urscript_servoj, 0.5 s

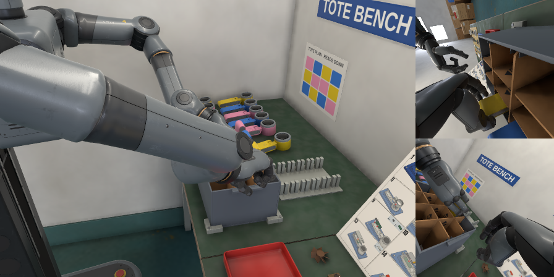R joints 17 116 -44 119 -118 -2 -140, 489 -329 964, 33 11 -94, 89 29 35, 18, tips 17 29 123, 25 64 124, 6 64 124, -13 41 66. L joints 80 30 -104 97 -17 -36 39, 561 -172 946, 88 -12 -45, 15 99 4, 45, tips 17 -16 124, 26 -77 125, 6 -77 124, -13 -40 66. Torso joints 673. Base. Camera 205 -813 1403, 29 81 -50, 94 -34 -1
servoj([0.2884, 2.0185, -0.7672, 2.0827, -2.0599, -0.0324, -2.4495]) # right
rq_move(207) # right
set_thumb([0.017, 0.029, 0.123]) # right
set_index([0.025, 0.064, 0.124]) # right
set_middle([0.006, 0.064, 0.124]) # right
set_ring([-0.013, 0.041, 0.066]) # right
servoj([1.3883, 0.5206, -1.8166, 1.6940, -0.2983, -0.6204, 0.6828]) # left
rq_move(136) # left
set_thumb([0.017, -0.016, 0.124]) # left
set_index([0.026, -0.077, 0.125]) # left
set_middle([0.006, -0.077, 0.124]) # left
set_ring([-0.013, -0.040, 0.066]) # left
set_torso([0.673])
set_base([0.000, 0.000, 0.0000])

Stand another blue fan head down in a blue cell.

servoj([0.2997, 2.0142, -0.7805, 2.0817, -2.0512, -0.0314, -2.4632]) # right
servoj([1.7188, 0.7209, -1.9227, 1.8924, -0.0313, -0.4236, 0.5199]) # left
rq_move(137) # left
set_torso([0.674])
set_base([0.000, 0.000, -0.0001])
